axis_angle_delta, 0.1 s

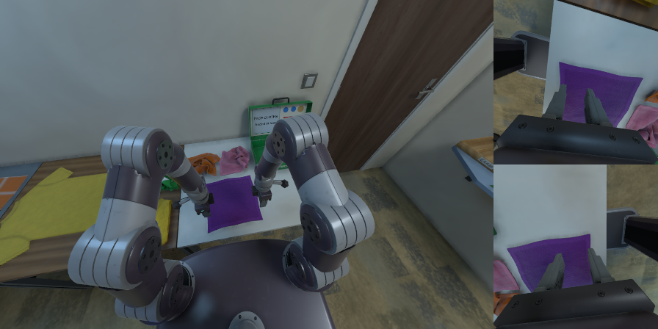R 348 -128 140, 0 -1 -100, -100 -8 0, 45. L 333 121 144, 1 -1 -100, 100 8 1, 36. Base. Head -9 52. Camera 14 -7 840, 62 -10 -78, -15 -99 0

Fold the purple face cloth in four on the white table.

right position: 0.0 -0.1 0.0; rotation: 0.81 0.57 -0.11 0.1
left position: 0.0 -0.1 0.0; rotation: 0.78 0.60 -0.18 0.1
base: -0.7 1.0 0.0
